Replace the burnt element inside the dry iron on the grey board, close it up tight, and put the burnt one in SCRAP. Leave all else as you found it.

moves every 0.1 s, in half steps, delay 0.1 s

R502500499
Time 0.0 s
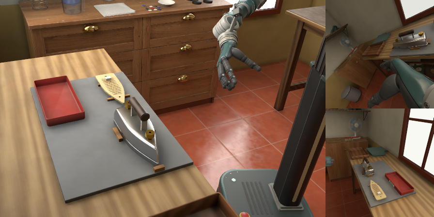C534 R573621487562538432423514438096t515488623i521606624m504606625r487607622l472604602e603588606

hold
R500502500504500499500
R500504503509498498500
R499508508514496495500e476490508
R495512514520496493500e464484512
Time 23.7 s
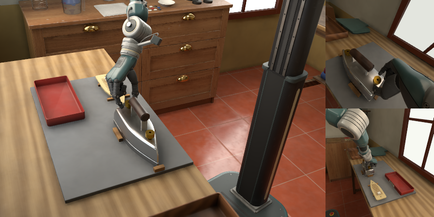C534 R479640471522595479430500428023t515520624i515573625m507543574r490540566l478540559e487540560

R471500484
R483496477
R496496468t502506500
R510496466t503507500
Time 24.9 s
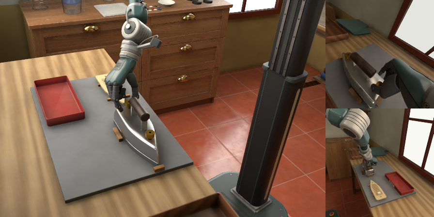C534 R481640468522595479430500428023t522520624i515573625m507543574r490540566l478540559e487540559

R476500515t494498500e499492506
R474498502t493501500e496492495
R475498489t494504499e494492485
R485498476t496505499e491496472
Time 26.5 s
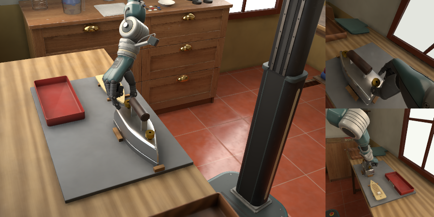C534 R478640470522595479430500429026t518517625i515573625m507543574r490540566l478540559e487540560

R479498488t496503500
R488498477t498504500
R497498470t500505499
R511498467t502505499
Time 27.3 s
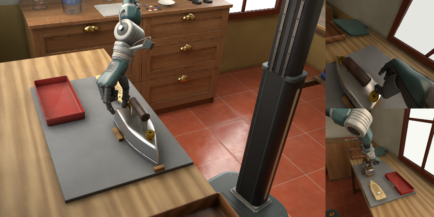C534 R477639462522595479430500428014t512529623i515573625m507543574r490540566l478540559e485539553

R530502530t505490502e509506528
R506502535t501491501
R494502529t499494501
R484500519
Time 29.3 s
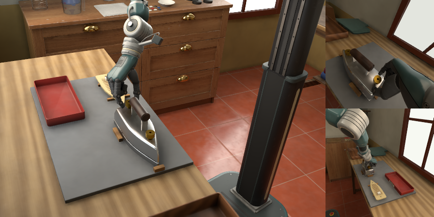C534 R483639471522595478430500429024t516519625i515573625m507543574r490540566l478540559e488540562

Rt499502500
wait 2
R504498499t500505500i500495500
R506498498t500511500i500490500
R506498498500498500500t500504500i500497500l501500500
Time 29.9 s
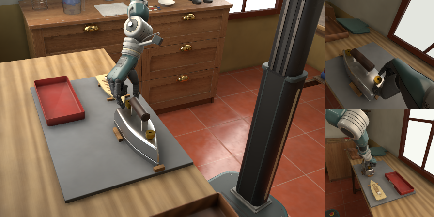C534 R483639471522595479430500428019t515523625i515570625m507543574r490540566l478540559e488540562

R504500499500496500500t500509498i501492498m500501498r500500498l501500499
R503500498500490500500t501514496i502486496m500500497r500500497l501500497
R503498498500484500500t502516495i503484495m500500497
R502496499498482501500m500500497r500500497l501500498
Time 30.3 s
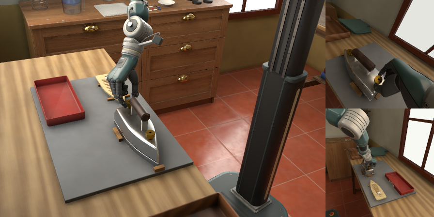C534 R483640471524595480434500425010t515530624i515565625m507543572r490540564l479540557e487539560

R500494500498486501500t501515496i502485496m500500497r500500497l501500498
R503492500500492500500m500500497l500500498
R504490499m500500497r500500497l500500498
hold
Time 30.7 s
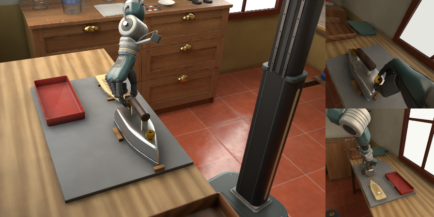C534 R483639471525595481440500420010t515530624i515565625m507544568r490540561l479540555e486536560

Rm500500497r500501497l500501498
hold
hold
R502494499m500501498r500501499l500501498
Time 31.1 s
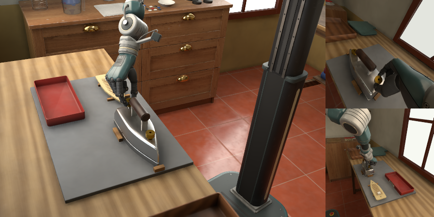C534 R483638471525595481440500420010t515530624i515565625m507544565r490541558l478541553e486536560

R500488500
R494482499
R486478498r499501499
R463482497501502502500
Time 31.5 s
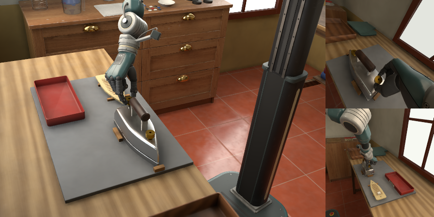C534 R482636471525595481440500420009t515530624i515565625m507545563r490541557l478542551e485533560

R439488495500504500500
R421498494500506500500t501509497i502490497r500501499
R418506493500506500500t500505499i501495499
R436526495t500506498i501494498r500501500
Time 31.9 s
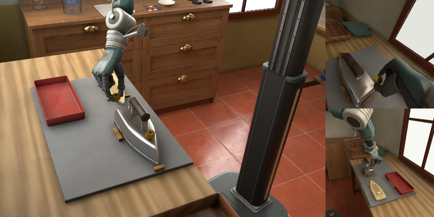C534 R469634470524595481438500422010t515530624i515565625m507545563r490542556l478542551e483530553

R458542496501502502500t501508498i501492498
R483560500501502502500t501510497i501490497
R497562500t501512497i502488497
R506552501t501514496i502487496
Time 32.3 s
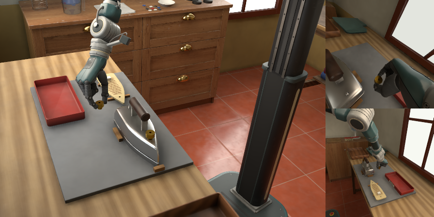C534 R460644469524595481437500423010t515530624i515565625m507545563r490543556l478542551e484538548

R503534500t501515495i502485495
R503516500t501510497i502490497
Rt500505499i501495499
hold
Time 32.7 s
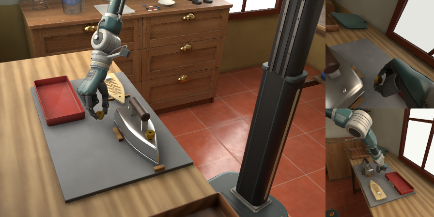C534 R461650469524595481437500423010t515530624i515565625m507545563r490543556l478542551e486543547

Rl500500501
Rt501507499i501493499
hold
hold
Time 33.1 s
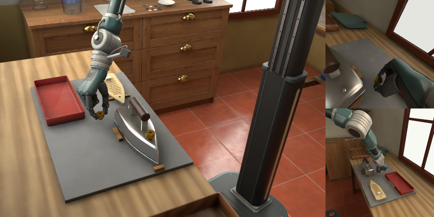C534 R461650469524595481437500423011t515530624i515565625m507545563r490543556l478542551e486543547

hold
R503502500
R502508499
R503518498
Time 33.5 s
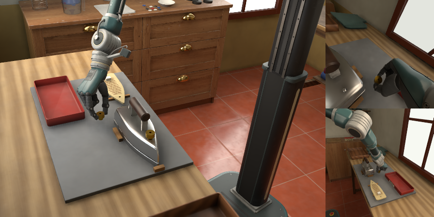C534 R460651469524595481437500423010t516530625i516565626m507545563r490543556l478542551e486544547

R503522498
R503520500
R503514500t500506498i501494498
R503508500t500502500i500498500
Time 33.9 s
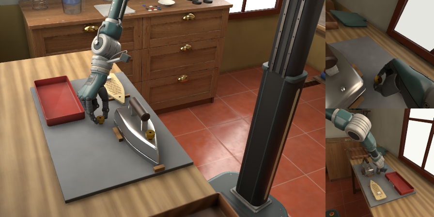C534 R460655469524595481437500423010t516530624i516565626m507545563r490543556l478542551e487547545

Rt500499500i500501500
Rt500499500i500502500
Rt500498500i500502500
Rt500498500i500503500
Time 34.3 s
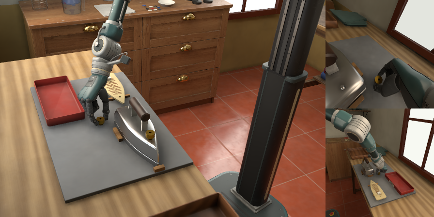C534 R461656469524595481437500423013t516528625i516566625m507545563r490543556l478542551e488548545

Rt500494500i500505500m500500502r500499501l500499501
Rt500494500i500505500m500499506r500500503l500500503
Rm500498507r500498505l501498505
Rm499499507r500499503l501499503
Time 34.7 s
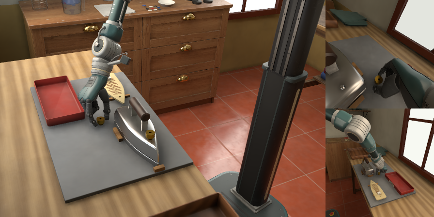C534 R461656469524595481437500423021t515522625i515572626m507544567r490543558l478541553e488548545

Rm499500505r500497504l501498504
R503488500r500498504
R503474500m500501502
R503452500r500500502l501500502
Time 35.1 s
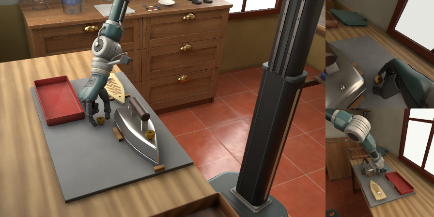C534 R461655469524595481437500423022t515521625i516573626m506543573r490539564l478539558e487546546

R502434499
R502416499r500501501
R506406498
R516408491504502502500
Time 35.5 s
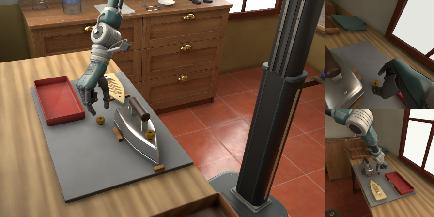C534 R460640469523595480436500423022t515521625i516573626m506544574r490540565l479539559e483532550

R527422480509506506500e485422486
R548444460517510513500e488444464
R566464441524516519500e493478446
R587482426531520525500e498520430
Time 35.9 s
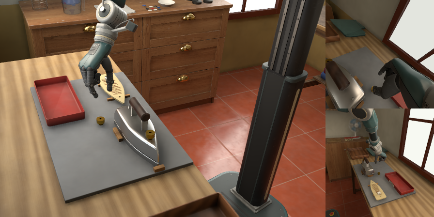C534 R465627465518597485433501426022t515521625i516573626m506544574r490540566l479539560e481521548

R600494419536522528500e504538388
R604500416540524530500e518538345
R600500414538524532500e537530321
R594508418534522530500
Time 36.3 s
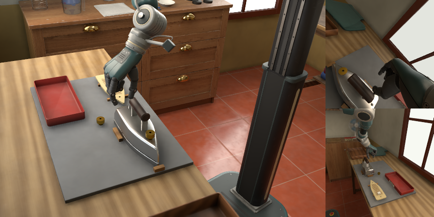C534 R485625448496599511420504440022t515521625i516573626m506544574r490540566l479539560e484528516

R581516428529520526500e570564362
R562526449523516518500e565578413
R542534469517510513500e555572447
R519532486508506507500e535548474
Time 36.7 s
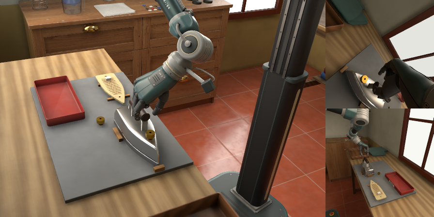C534 R500629435484594531413501451022t515521625i516573626m506544574r490540566l479539560e497541495

R508524494502502503500
R500512500
hold
hold
